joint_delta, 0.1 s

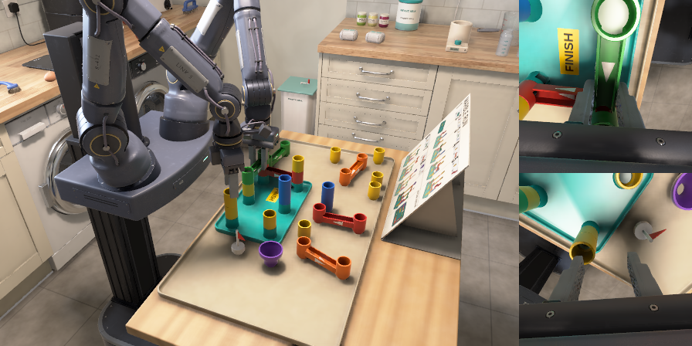R joints -42 26 -29 121 -11 42 -15, 364 -133 158, 0 -1 -100, 62 -78 0, 49. L joints -22 36 2 123 -35 35 -35, 347 76 96, 0 0 -100, -100 1 0, 23. Torso joints 563. Base. Camera 772 -902 761, -33 77 -55, 92 39 -2

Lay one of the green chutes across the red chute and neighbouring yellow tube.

R500500500501500499500500 L500501499501499498501525 B500500500
